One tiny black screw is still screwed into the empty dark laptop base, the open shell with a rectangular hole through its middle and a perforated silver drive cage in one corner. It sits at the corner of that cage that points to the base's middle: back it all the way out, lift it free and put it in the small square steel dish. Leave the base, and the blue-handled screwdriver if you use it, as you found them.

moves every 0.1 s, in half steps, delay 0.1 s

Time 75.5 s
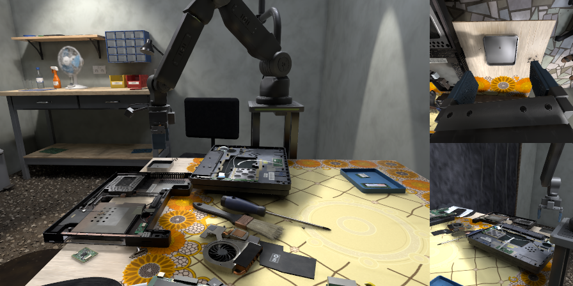C515 R457557467500600500492500600094

hold
hold
hold
hold
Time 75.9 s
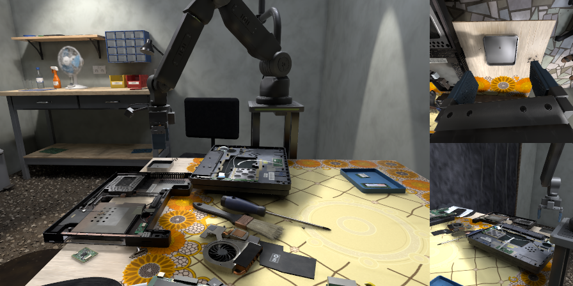C515 R457557467500600500492500600094

done
